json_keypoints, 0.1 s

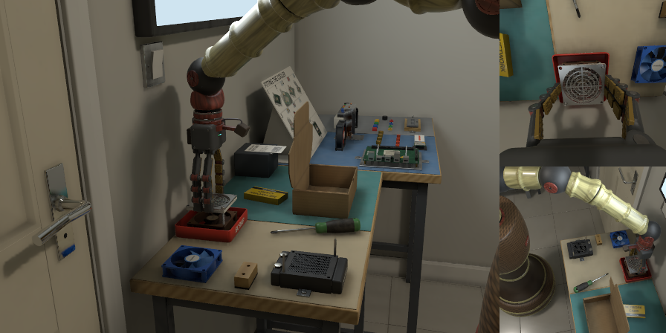R 809 -107 81, 1 0 -100, -30 95 0, 91. Camera 104 754 506, 54 -78 -30, -83 -56 -3
{"arm": {"points": [808.1, -107.7, 200.6, 825.9, -160.6, 80.6, 792.7, -54.3, 80.5]}}

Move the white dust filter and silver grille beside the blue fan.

{"arm": {"points": [800.4, -87.1, 216.6, 817.1, -137.3, 96.6, 785.5, -36.4, 96.6]}}
